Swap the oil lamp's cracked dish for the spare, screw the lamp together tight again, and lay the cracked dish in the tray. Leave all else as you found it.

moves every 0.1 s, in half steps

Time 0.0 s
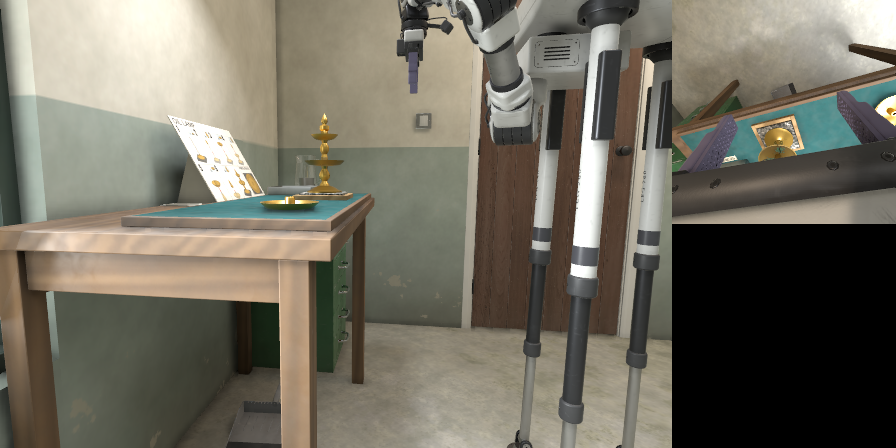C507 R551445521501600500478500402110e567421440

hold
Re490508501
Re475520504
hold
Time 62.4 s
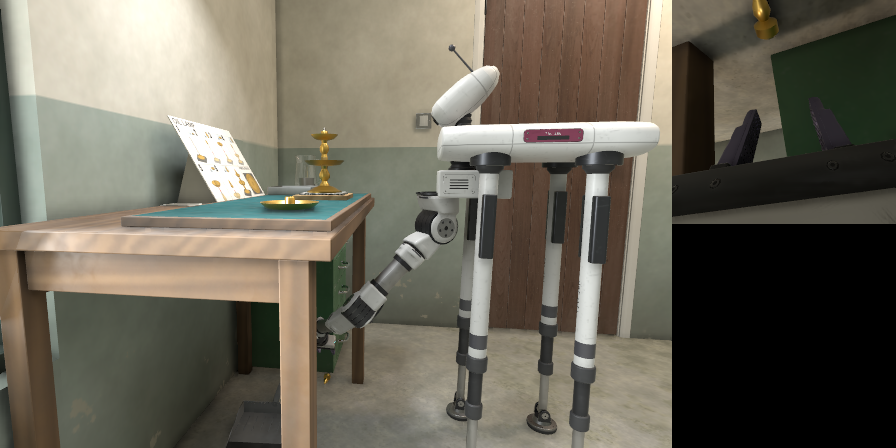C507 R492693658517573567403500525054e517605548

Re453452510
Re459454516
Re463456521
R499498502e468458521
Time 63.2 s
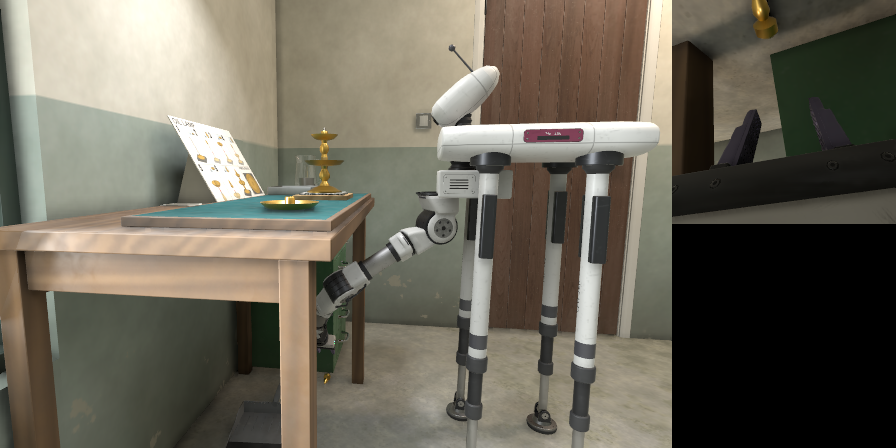C507 R492693658517573567403500525054e503590555

hold
hold
hold
R500508500
R500520500e502520501
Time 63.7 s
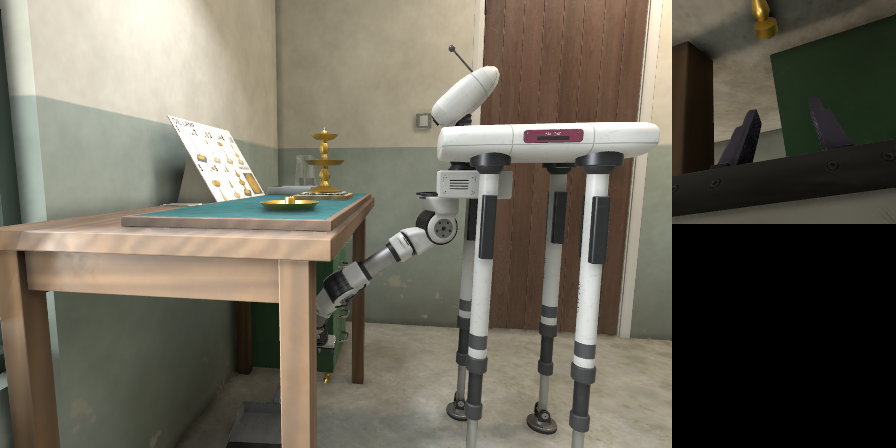C507 R492694658517573567403500525054e504590555

R500536500e500536500
R500550500e502548501
R500552500e503550502
R500548500e503548502
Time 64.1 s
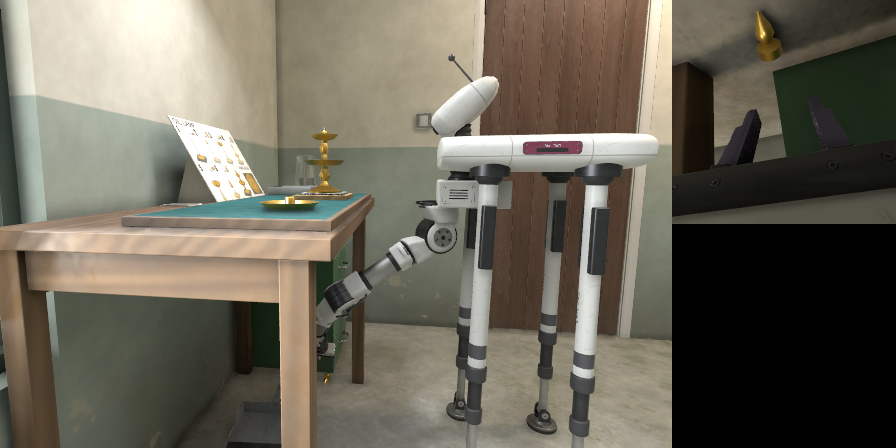C507 R492702658517573567403500525054e504600555

R500542500e500542500
R500540500e500540500
R500540500e500540500
R500538500e498538499
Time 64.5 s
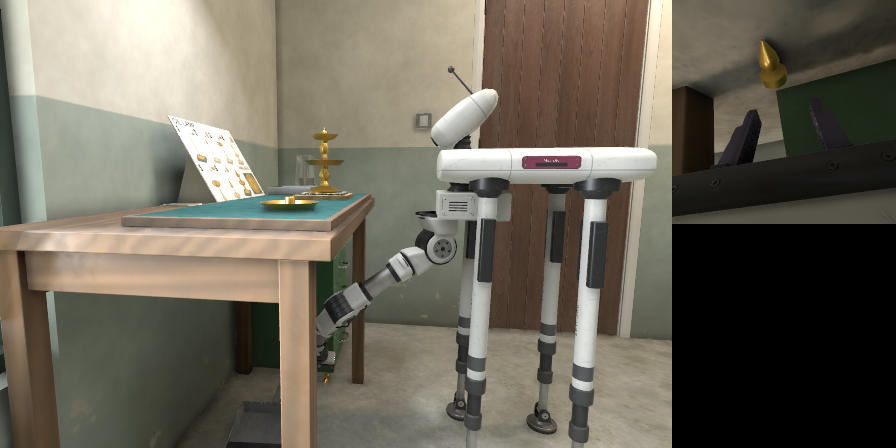C507 R492712658517572567403500525054e505609555

R500530500e493530496
Re493514496
hold
hold
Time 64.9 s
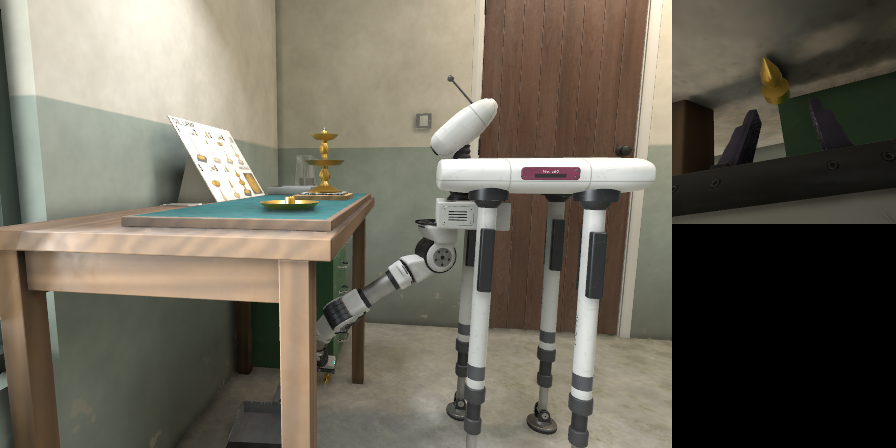C507 R492716658517572567403500525054e503612555

hold
hold
R503510495
R503518490499502502500
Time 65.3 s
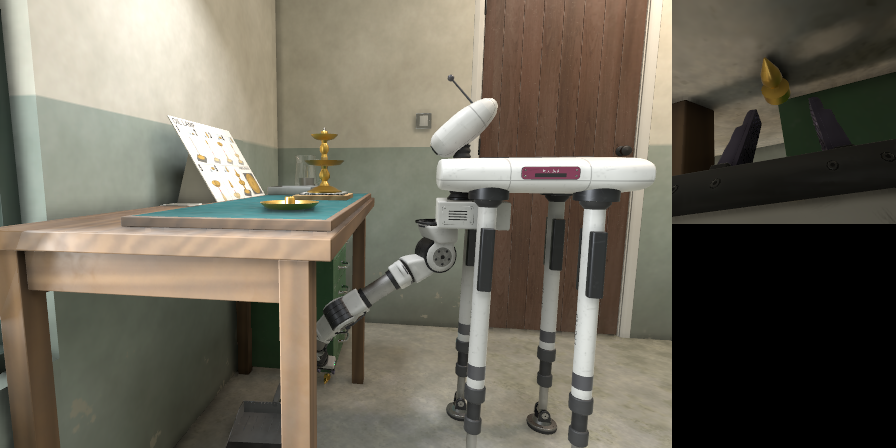C507 R492716657517572567403500525054e504613555

R503526490
R500526496
R501526498
R501522498
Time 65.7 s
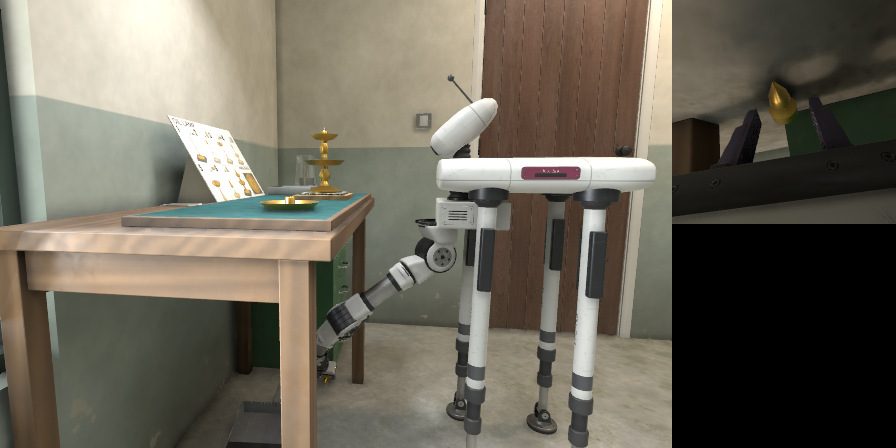C507 R493722656517573566403500526054e507617555

hold
R500504500
hold
R500502500498502499466
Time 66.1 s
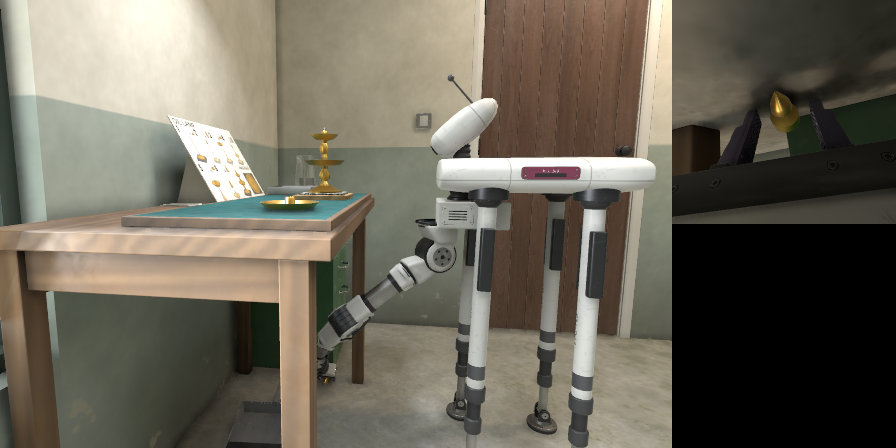C507 R493723656517573566403500526054e508618556

hold
R500500500500500500500
hold
hold
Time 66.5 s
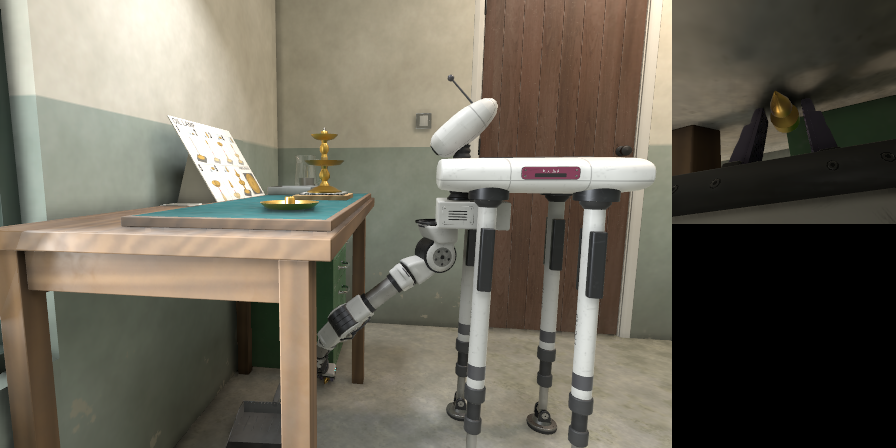C507 R493723656518573566404500526031e508618556

hold
hold
hold
R500494500
R500482500
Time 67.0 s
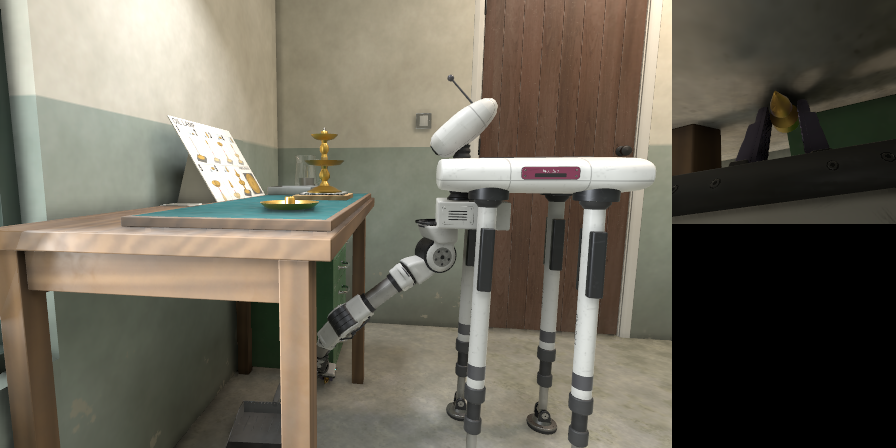C507 R493723656518573566404500526029e507618556

R500464500
R504446497
R518436485
R538438464
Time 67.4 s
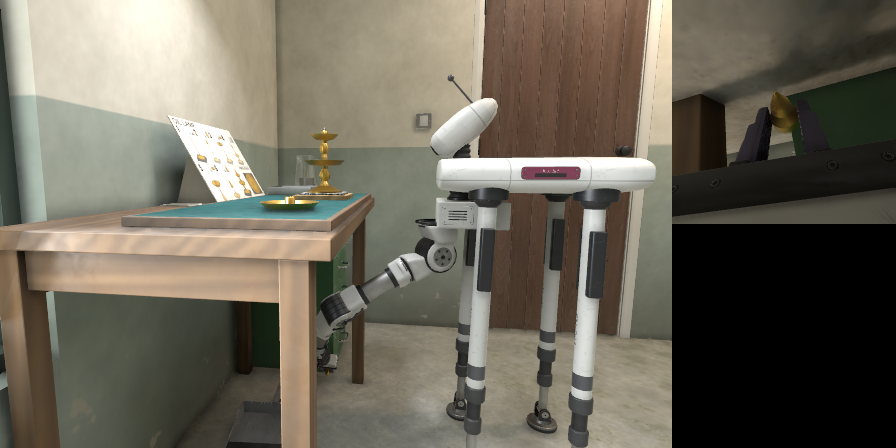C507 R495712654517573566403500526029e501608552

R553450450
R559462448
R549474457
R535484469
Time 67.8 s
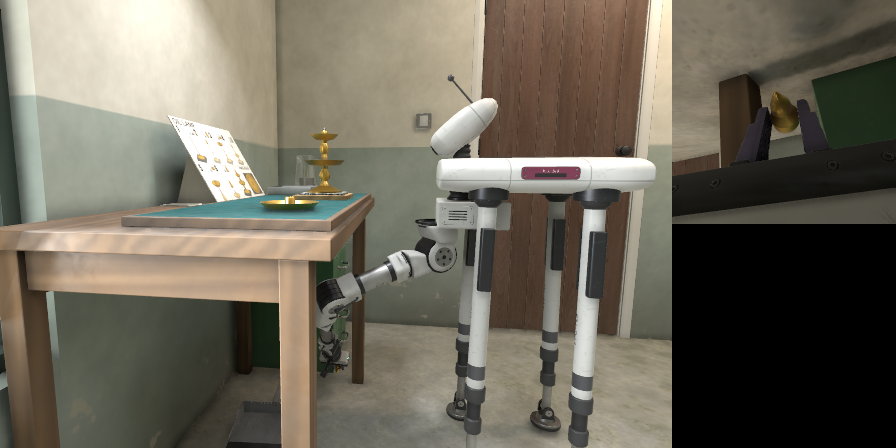C507 R505705644517573566403500526029e496595544

R520492484
R508496493
hold
hold
hold
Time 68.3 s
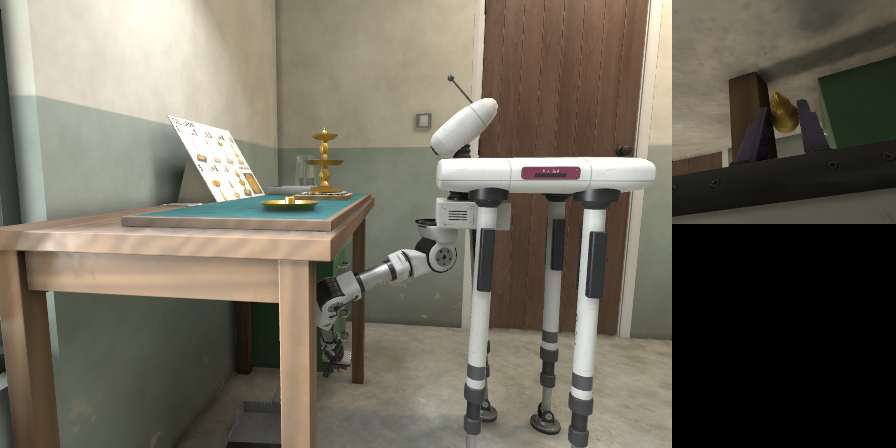C507 R508703642518573566403500526029e496593543

B496500500
B486500500
B471500500
B457500500
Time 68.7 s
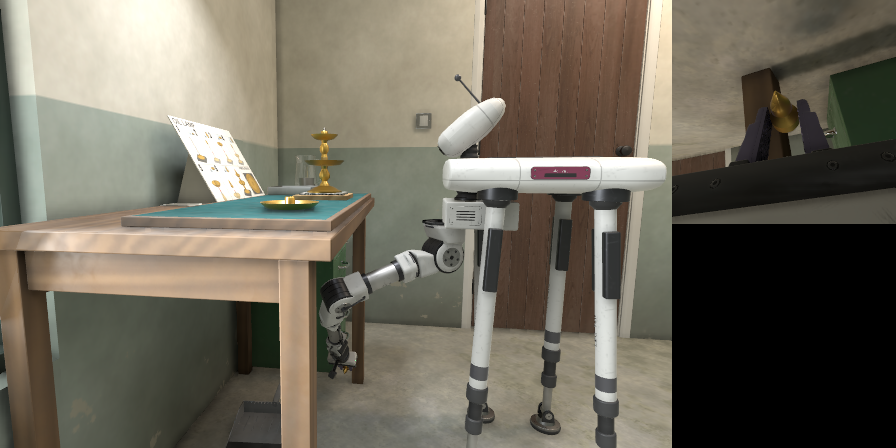C507 R515704640518573566404500526029e501593541

B447500501
B441500501
B438500501
B441500500
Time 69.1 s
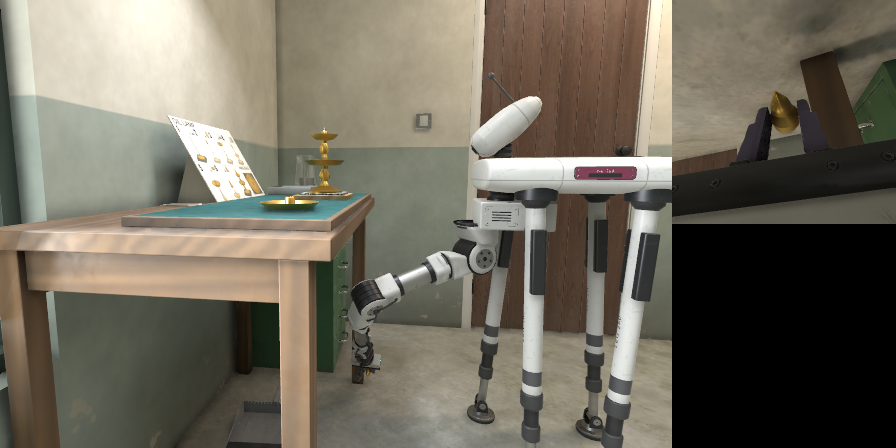C507 R539703634518573566403500526029e525593536

B448500500
B459500500
B472500500
B487500500
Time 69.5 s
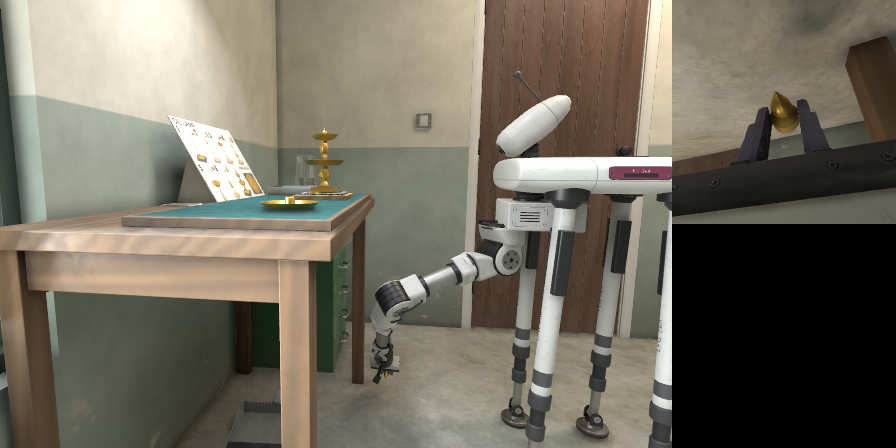C507 R554703631518573566403500526029e543593532

hold
hold
hold
hold
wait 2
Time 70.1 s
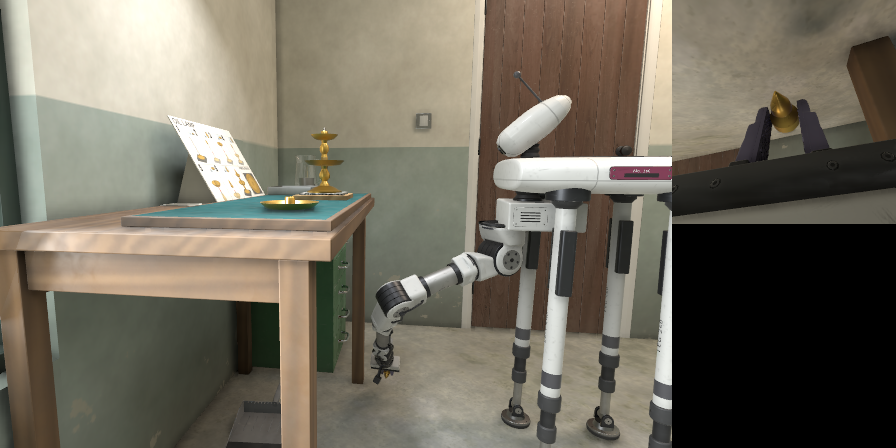C507 R555703631518573566403500526029e543593531

Re504506493
Re508512486
Re511518481
Re514520476
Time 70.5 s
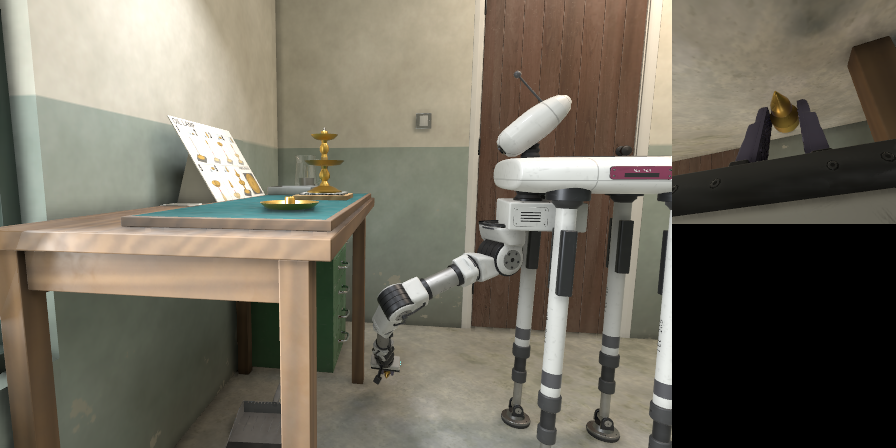C507 R555704631518573566403500526029e545595529

Re520532472
Re528538463
Re537550459
R501500498e547560457
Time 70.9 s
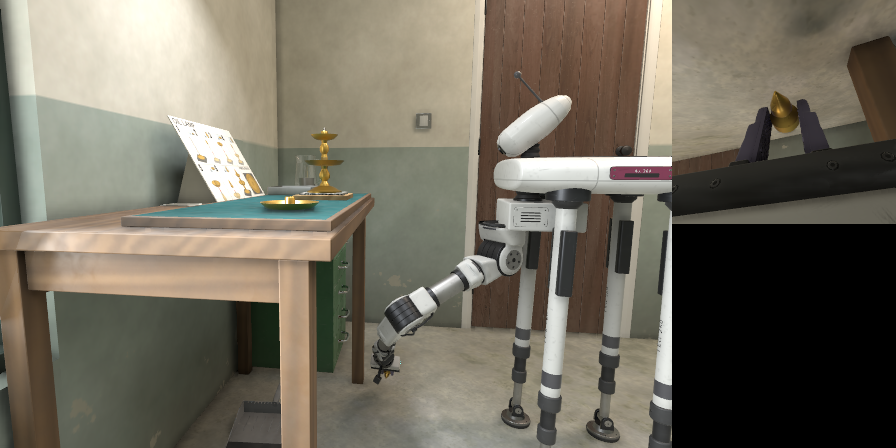C507 R555703631518573566403500526029e550603522

Re556566458
Re549556470
hold
hold
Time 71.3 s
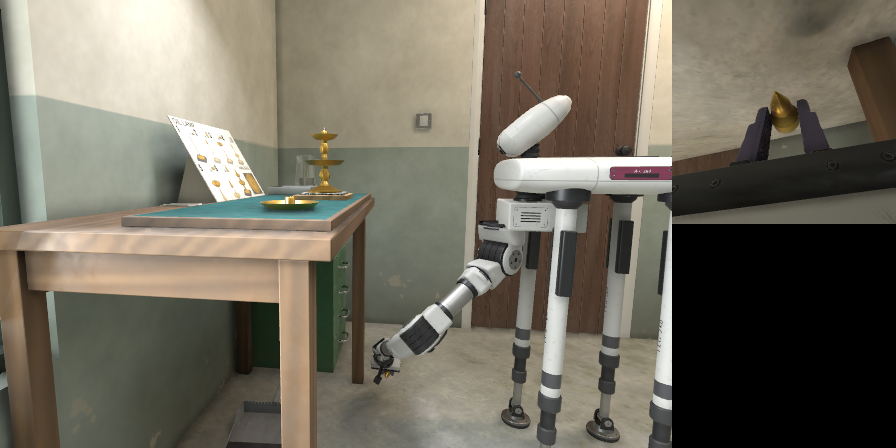C507 R555703631518573566403500526029e559614516

hold
R498498499
R498494499
R500488500e503492499
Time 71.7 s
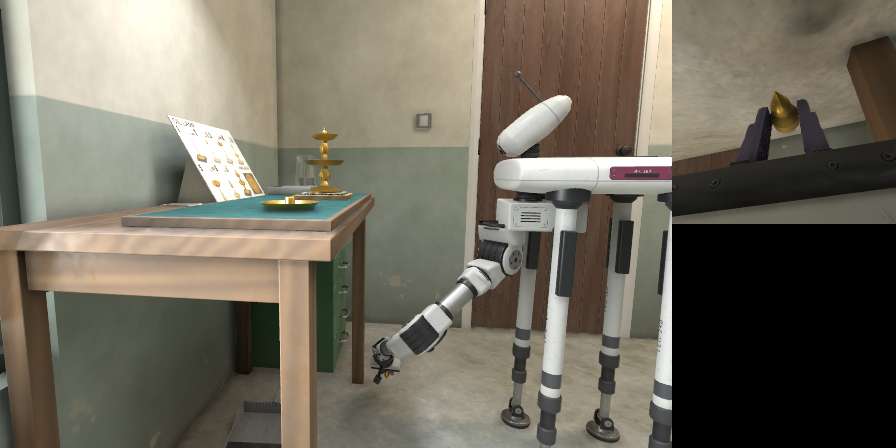C507 R555703631518573566403500526029e559613516

R500482500e504484500
R500474500e502476501
R500468500e500468500
R500460500e500462500
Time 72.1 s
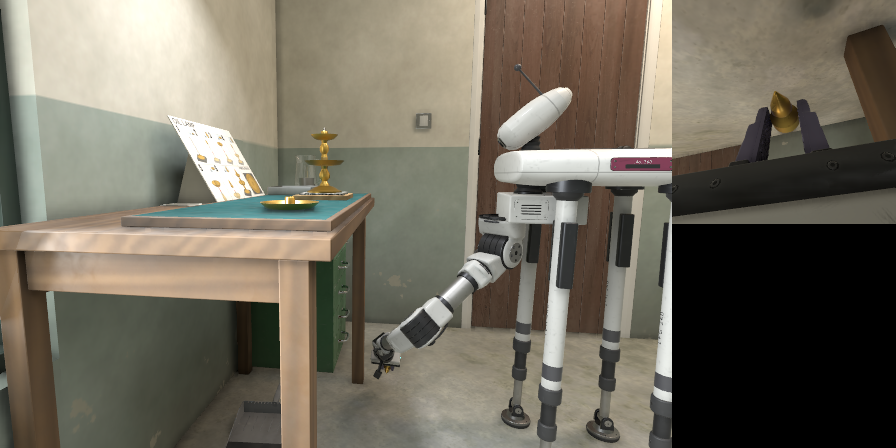C507 R555697631518573566403500526029e559608516

R500454500e500456500
R500450500e498452499
R500446500e497450498
R500450500e498454499
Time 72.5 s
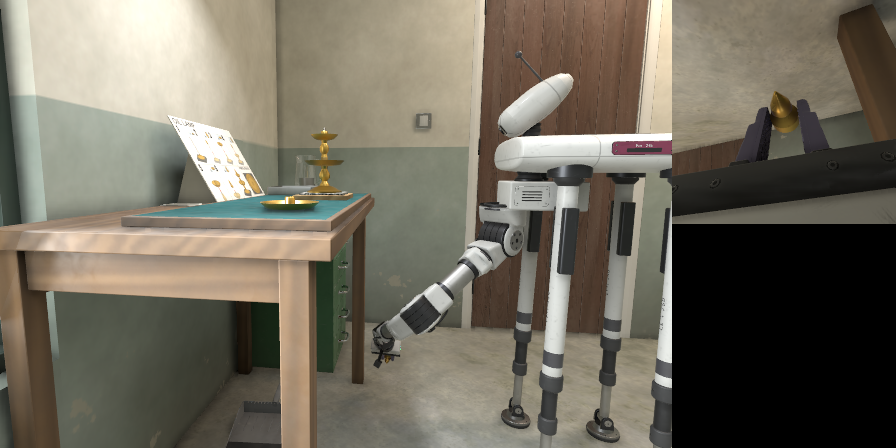C507 R555688631518573566403500526029e559598515

R500454500e501456498
R500456500e500456500
R500456500e500456500
R500456500e500458500
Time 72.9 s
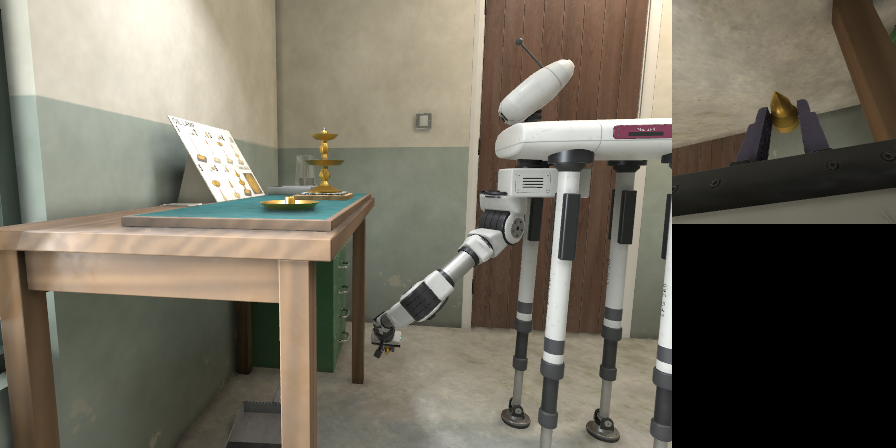C507 R555677631518573566403500526029e559589515

R500458500e502460501
R500458500e500458500
R500456500e500456500
R500456500e500456500
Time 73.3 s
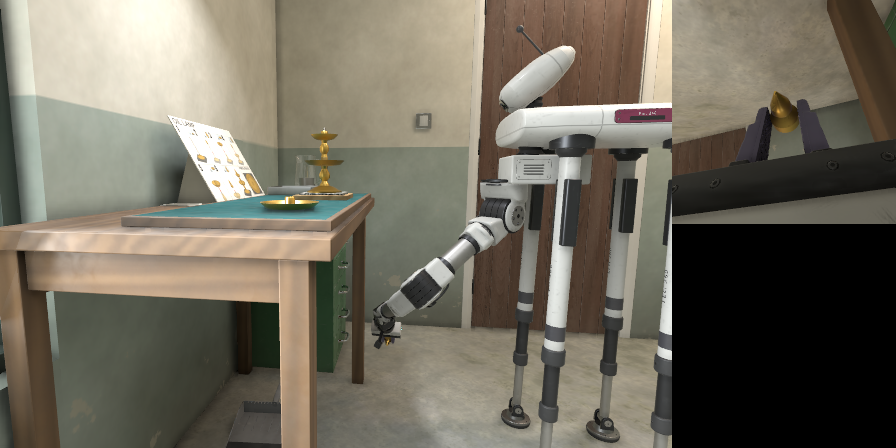C507 R555668631518573566403500526029e559580515

R500454500e500456500
R500456500e500458500
R498458499e500458500
R498456499e500456500
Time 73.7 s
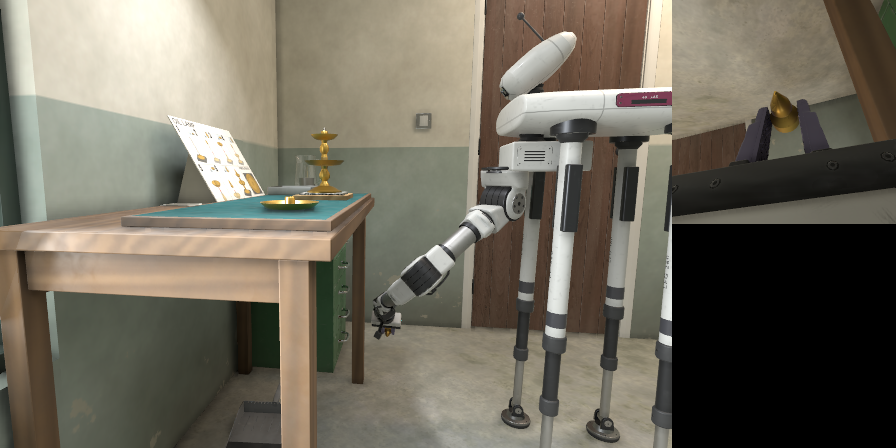C507 R555660631518573566403500526029e559571515

R500456500e500456500
R500458500e500458500
R500460500e500460500
R500458500e500460500
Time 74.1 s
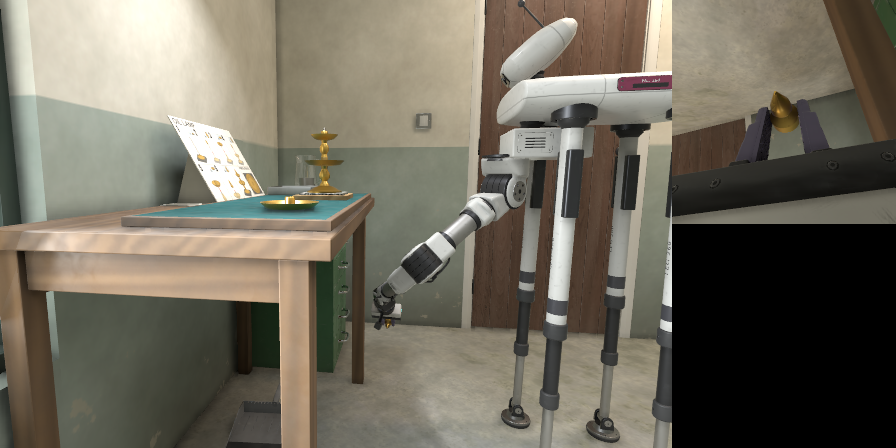C507 R555650631518573566403500526029e559562515

R500458500e500460500
R500460500e500460500
R500460500e500460500
R500458500e500458500
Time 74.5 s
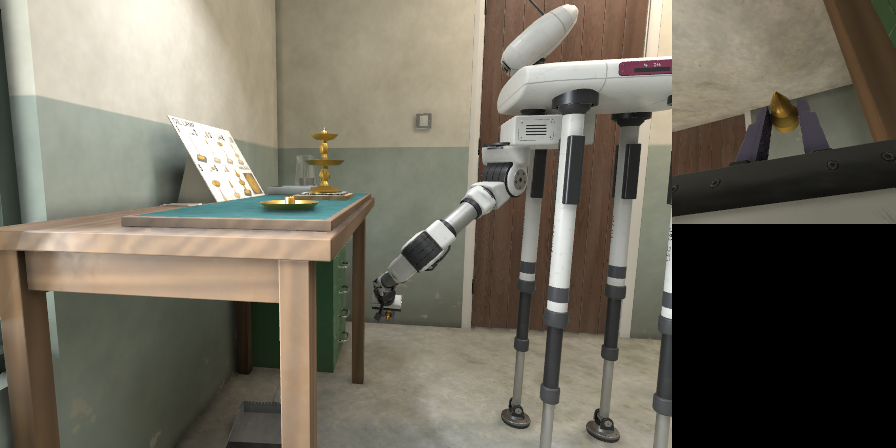C507 R555641631518573566403500526029e559553515

R500454500e500456500
R500454500e500456500
R500456500e501456498
R500458500e500458500
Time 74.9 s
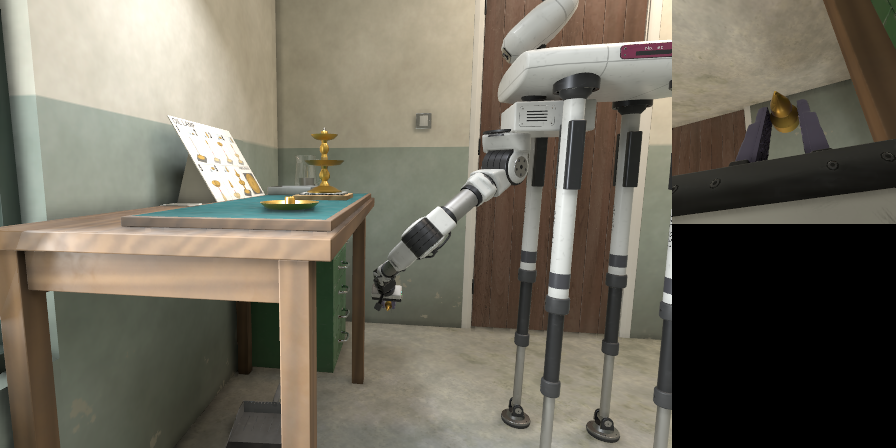C507 R555633631518573566403500526029e559544515

R500458500e500458500
R500460500e500460500
R500458500e501460498
R500458500e501460498
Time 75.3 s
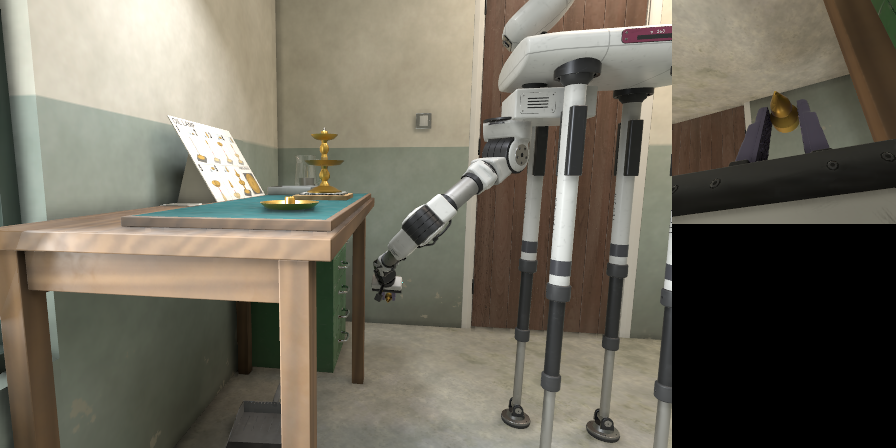C507 R555623631518573566403500526029e559536515

R500458500e500458500
R500458500e500458500
R500458500e500458500
R500460500e500460500
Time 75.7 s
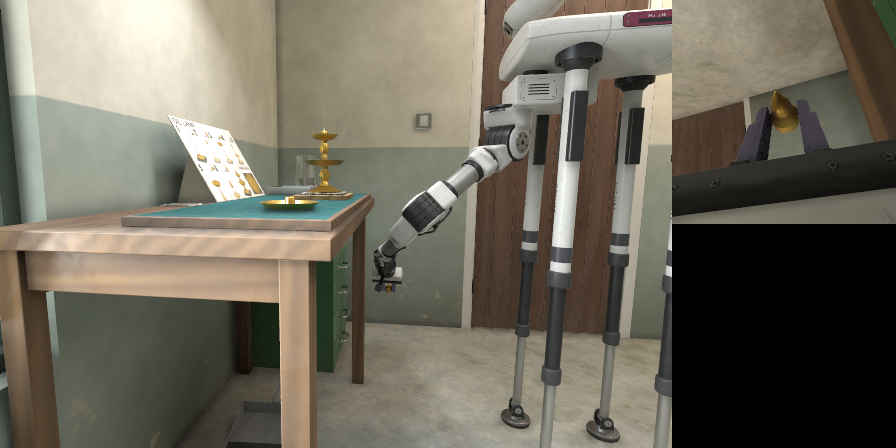C507 R555615631518573566403500526029e559527515

R500464500e502462501
R500470500e505466503
R500476500e503474502
R500484500e502484501
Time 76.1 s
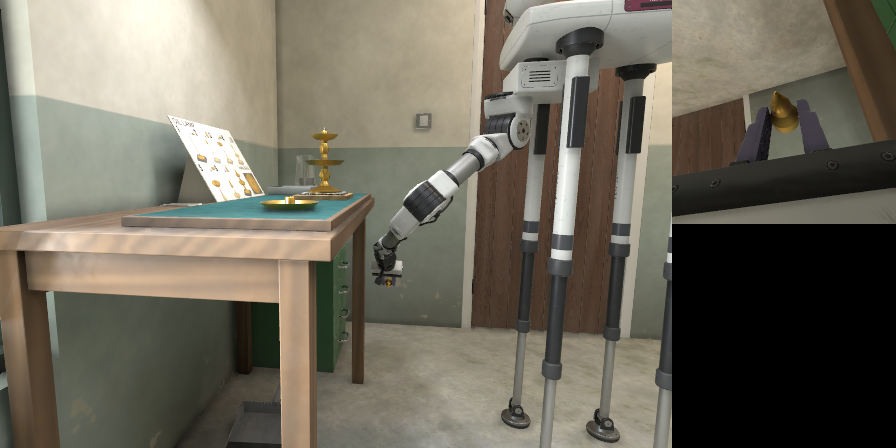C507 R555609631518573566403500526029e559520516

R501492498
hold
hold
hold
R509498489501506498500
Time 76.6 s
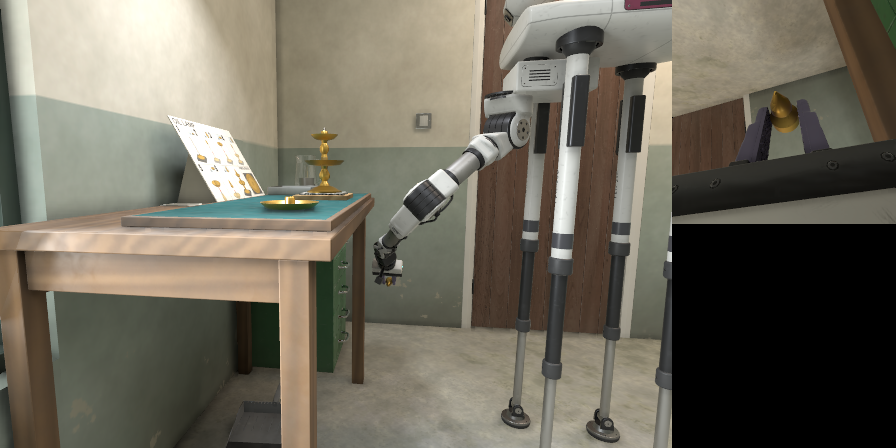C507 R555609631518573566403500526029e559519516

R521498470502512497500
R537500445505522496500
R554500425506530494500
R563500411507536492500
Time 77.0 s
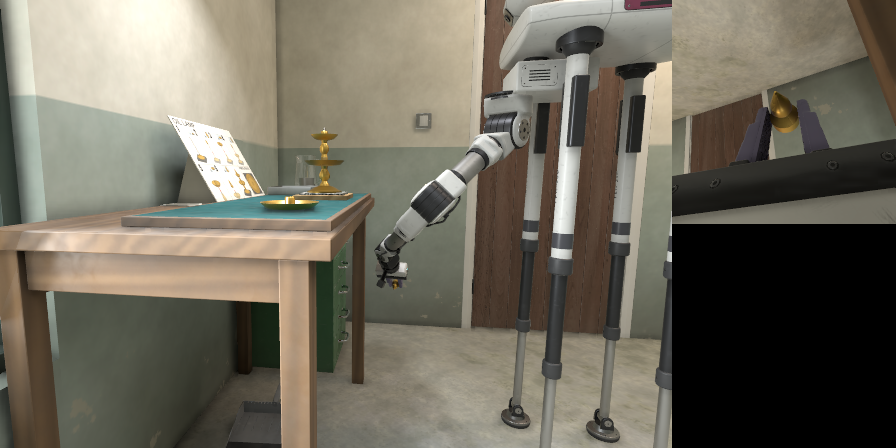C507 R562609620529571565408501540029e564520508

R569500405508538490500
R570500404508540490500e545502447
R569500401508542490500e539498455
R567500400508542490500e530490462
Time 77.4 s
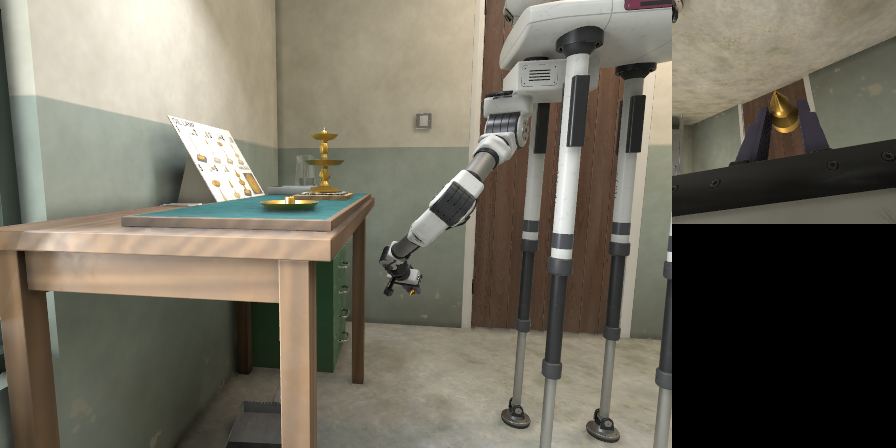C507 R576608601550565557423503564029e574520497

R568500398507540492500e524486465
R566498397507540492500e518482467
R565494396507542492500e512478470
R557486394508544498500e506466469
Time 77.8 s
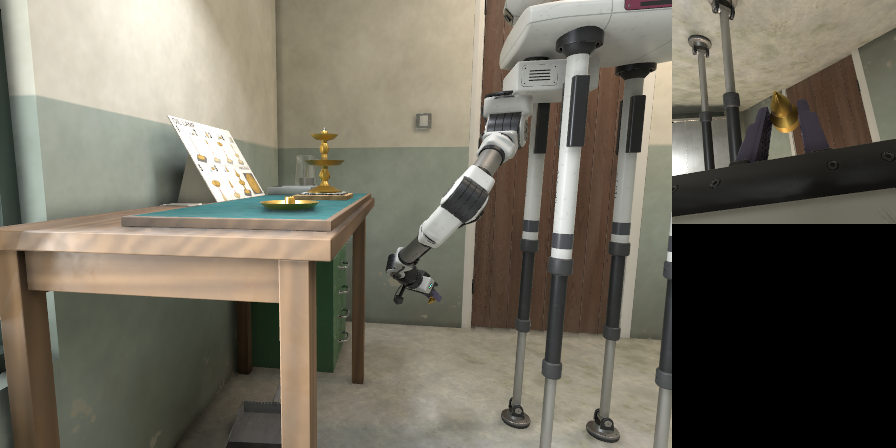C507 R590608580568559544444502583029e578516489

R544474392509546505500e502450464
R524458395507544516500e499430456
R504442402505542524500e499412453
R482430417506538531500
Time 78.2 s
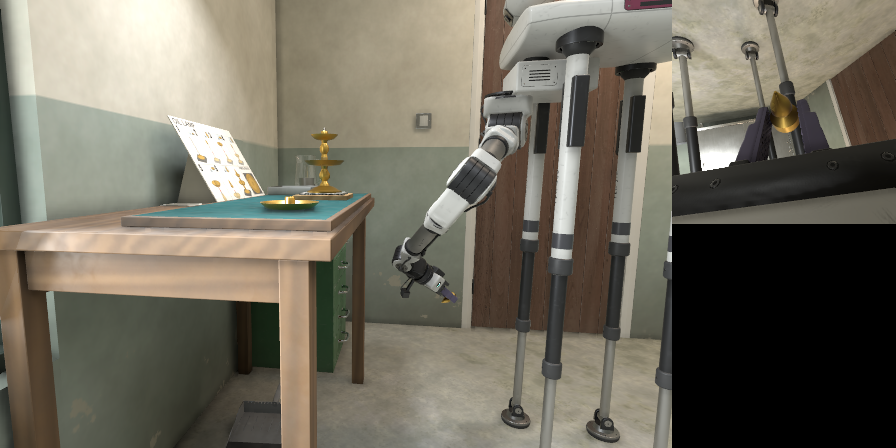C507 R595600558573564525473493596029e579502480

R464420434506532538500
R449416448507526541500
R440412460509520542500
R436412467509518542500e542402466
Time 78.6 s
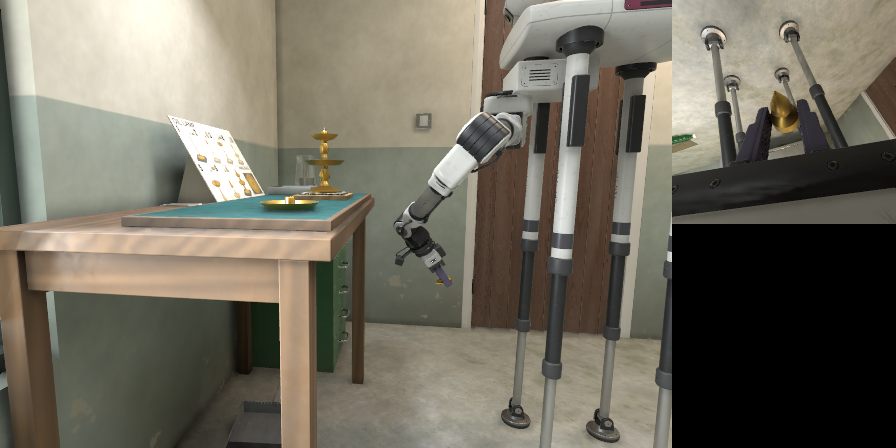C507 R585583546555582516496483598029e582478471

R437412469508518543500
R437412469510518544500
R436412471510518544500
R434412470509518542500
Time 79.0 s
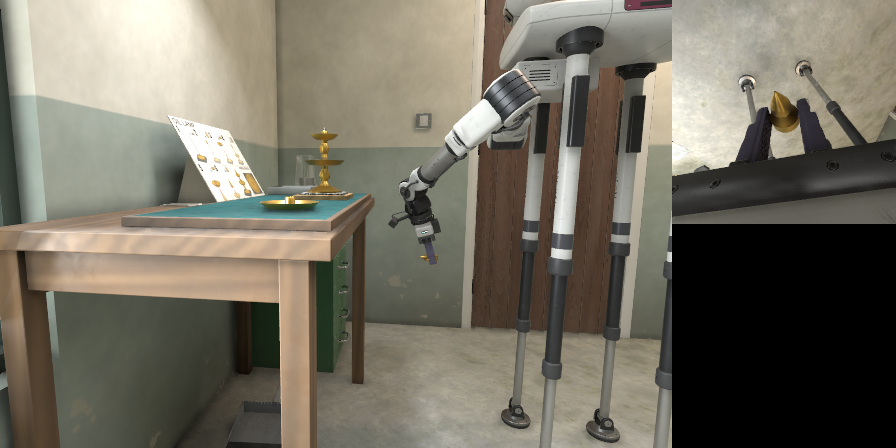C507 R573566540531593516513479597029e594458465

R434410470509518542500
R434410470510518544500
R436410471510518544500
R436408471510518544500e597472494
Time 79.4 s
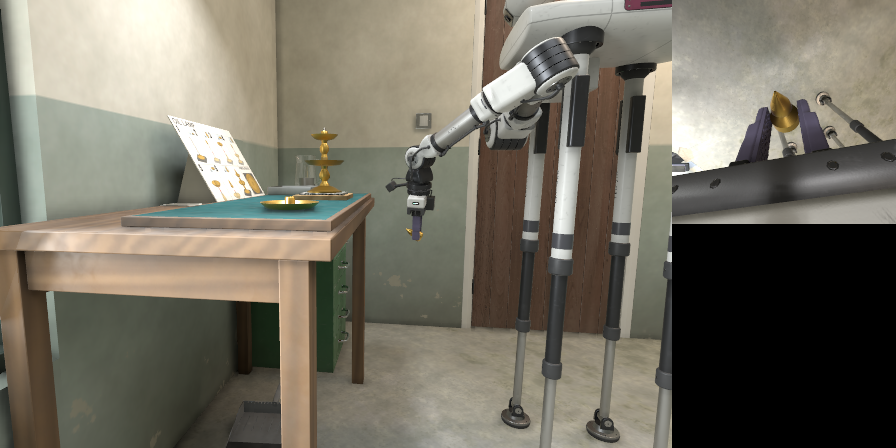C507 R559547534503598520532480592029e613444463

R433408472511518543500
R433408472511516543500
R431408471510514544500
R425412470507510545500
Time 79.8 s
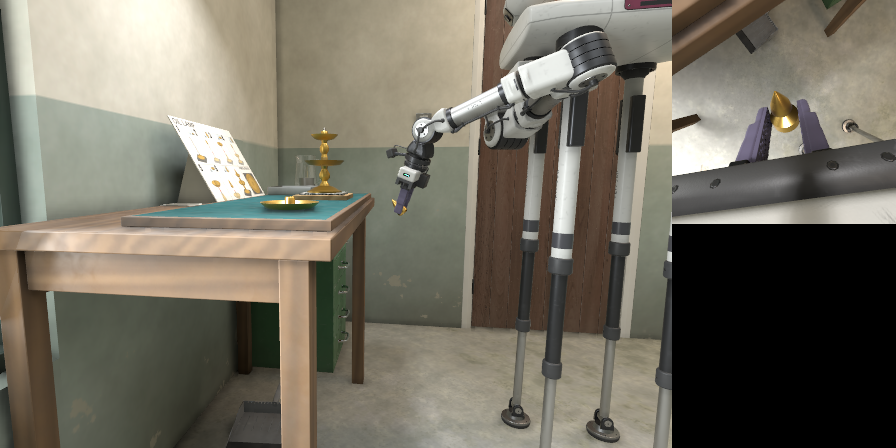C507 R544525527472591530550488586029e631443462

R418418466507502545500
R407430462508490543500
R402440459507480541500
R396454453506470538500
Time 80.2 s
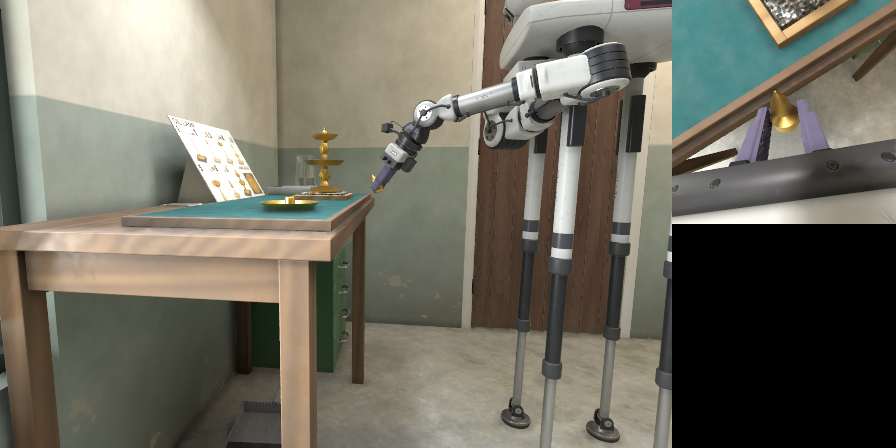C507 R525510519444577531548499588029e637448461

R392466451505460537500e465526492
R392478451505452532500e451566484
R392488451506448531500e435604485
R393496450507446529500
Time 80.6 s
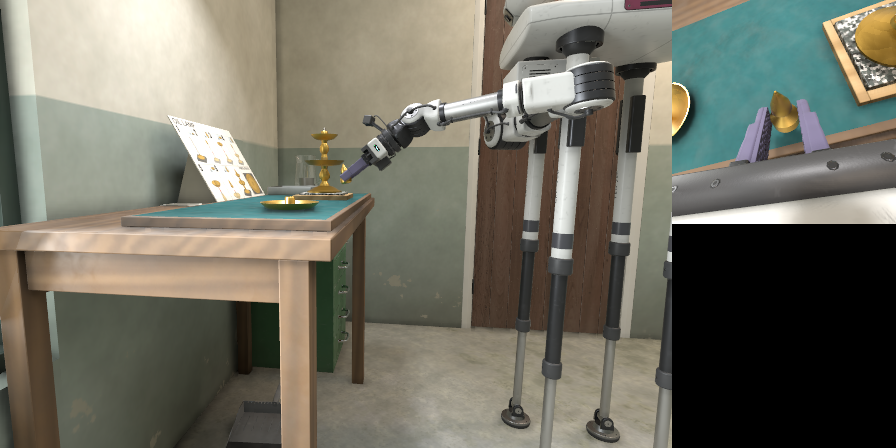C507 R502505509421561511517504598029e627460459

R401506452508448527500
R425528463506458522500
R452546475503470515500e457592515
R476550489502484508500
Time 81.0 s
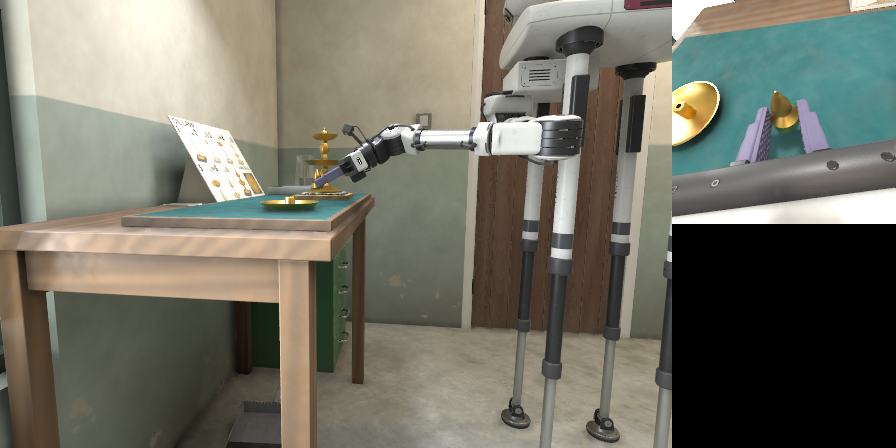C507 R486510501413548489487501599029e614483461

R492540498
R499524502
hold
R500500500
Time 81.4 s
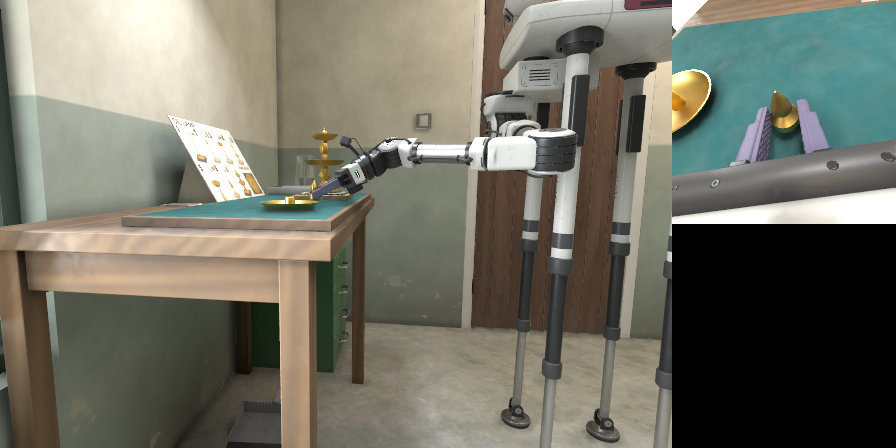C507 R485515500413547487485500599029e614489462

hold
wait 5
R499500502
R499504502
R500506500
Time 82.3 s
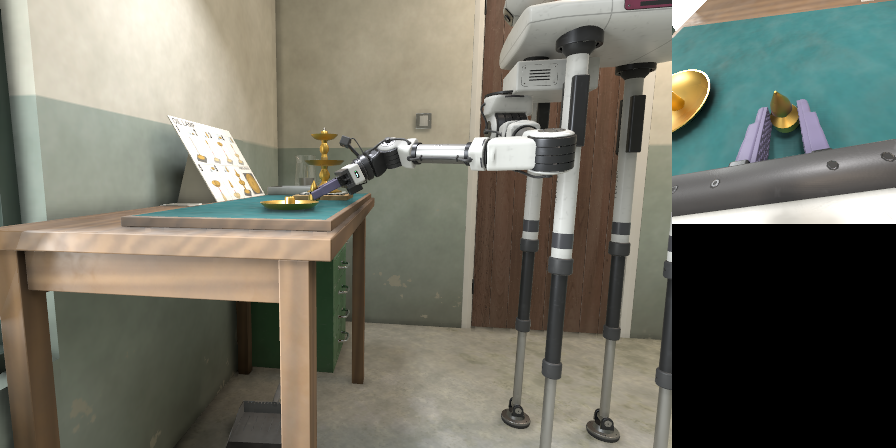C507 R484516501413547487485500599029e613489462

R500508500
R500508500
R500508500
R500508500
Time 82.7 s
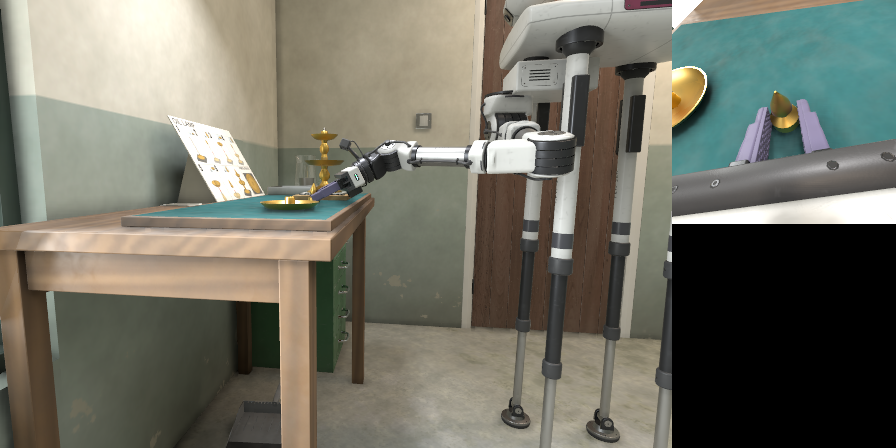C507 R484517501413547487485500599029e613490462

R500508500
R500500500
hold
hold
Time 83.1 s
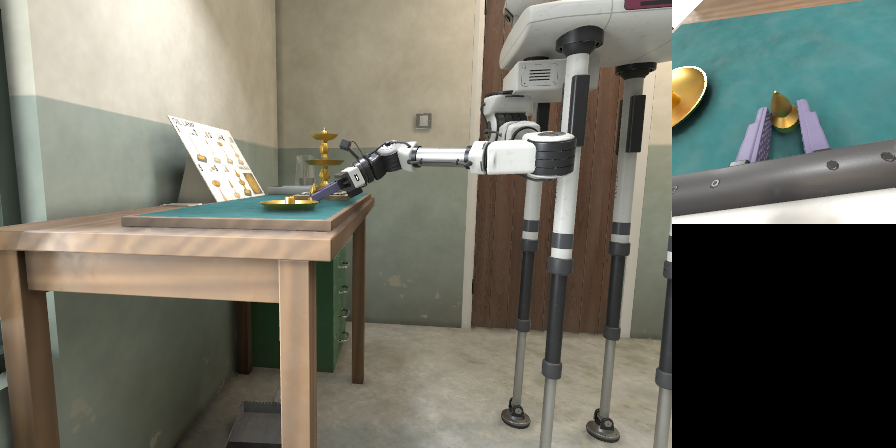C507 R484518501413547487485500599029e614491462

hold
hold
hold
R500500500500500500521
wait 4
